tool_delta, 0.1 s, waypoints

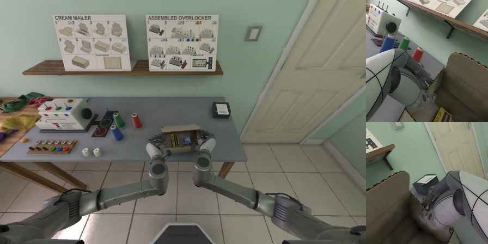R 99 580 462, -35 42 84, 88 -15 45, 0, tips 17 42 134, 25 60 135, 6 55 136, -12 49 130. L -113 579 430, 36 43 83, 88 14 -45, 15, tips 16 -36 133, 24 -69 138, 7 -66 135, -11 -57 129. Base. Head 0 46. Camera 1449, 0 72 69, 100 0 0

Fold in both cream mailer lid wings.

R499499500502498501500t502515495i499492497m500494497r500499500 L496507487500500500519t499508501i501485496m500493500r500488502 B499500500 E501500
